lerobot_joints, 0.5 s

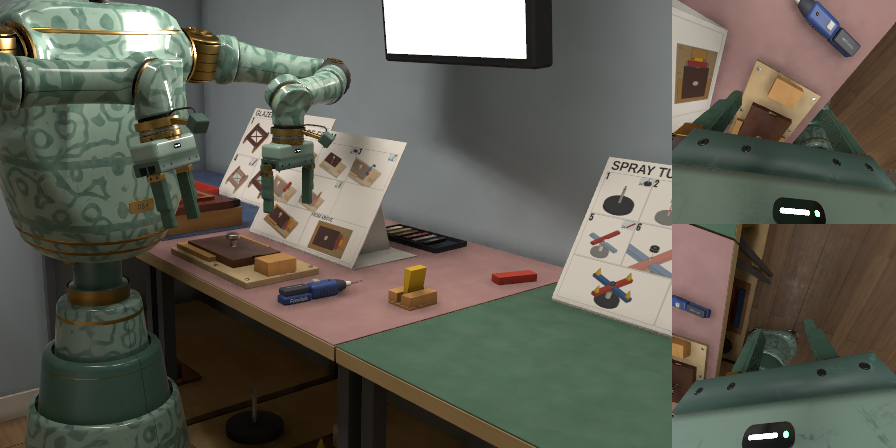R joints 91 47 -90 123 104 -98 92, 432 -159 217, 22 8 -97, 26 -97 -2, 56. L joints 79 60 -88 135 108 -105 109, 328 225 163, 0 0 -100, 0 -100 0, 110. Torso joints 368. Base. Camera 1328 -978 486, -57 79 -23, 81 59 1
{"right_j1.pos": 91.1, "right_j2.pos": 46.5, "right_j3.pos": -90.3, "right_j4.pos": 122.8, "right_j5.pos": 103.9, "right_j6.pos": -97.7, "right_j7.pos": 92.2, "right_grip.pos": 51, "left_j1.pos": 78.6, "left_j2.pos": 59.6, "left_j3.pos": -88.4, "left_j4.pos": 135.0, "left_j5.pos": 108.1, "left_j6.pos": -105.2, "left_j7.pos": 108.9, "left_grip.pos": 100, "t1.pos": 367.6, "forward.pos": 0.0, "left.pos": 0.0, "turn_left.pos": 0.0}

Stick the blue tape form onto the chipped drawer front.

{"right_j1.pos": 91.1, "right_j2.pos": 46.5, "right_j3.pos": -90.3, "right_j4.pos": 122.8, "right_j5.pos": 103.9, "right_j6.pos": -97.7, "right_j7.pos": 92.2, "right_grip.pos": 51, "left_j1.pos": 79.3, "left_j2.pos": 62.4, "left_j3.pos": -86.6, "left_j4.pos": 124.6, "left_j5.pos": 106.6, "left_j6.pos": -102.3, "left_j7.pos": 113.1, "left_grip.pos": 27, "t1.pos": 367.6, "forward.pos": 0.0, "left.pos": 0.1, "turn_left.pos": 0.0}
